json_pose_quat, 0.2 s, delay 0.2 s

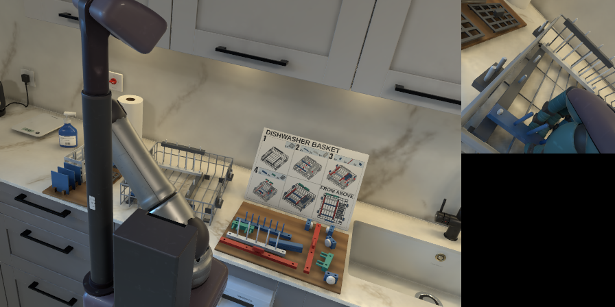R 460 321 37, 3 -1 -100, 98 19 3, 13, tips 15 31 125, 22 59 126, 4 59 125, -12 58 122, -28 55 109. Base. Camera -632 -269 900, 85 23 -47, 33 -94 13
{"arm": {"position": [0.460, 0.321, 0.037], "rotation": [0.017, 0.638, 0.770, 0.005], "gripper": 0.013, "thumb": [0.015, 0.031, 0.125], "index": [0.022, 0.059, 0.126], "middle": [0.004, 0.059, 0.125], "ring": [-0.012, 0.058, 0.122], "little": [-0.028, 0.055, 0.109]}, "base": [0.000, 0.000, 0.000]}

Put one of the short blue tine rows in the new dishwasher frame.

{"arm": {"position": [0.460, 0.321, 0.032], "rotation": [0.017, 0.639, 0.769, 0.005], "gripper": 0.011, "thumb": [0.015, 0.030, 0.125], "index": [0.022, 0.060, 0.126], "middle": [0.004, 0.060, 0.125], "ring": [-0.012, 0.059, 0.122], "little": [-0.027, 0.056, 0.109]}}
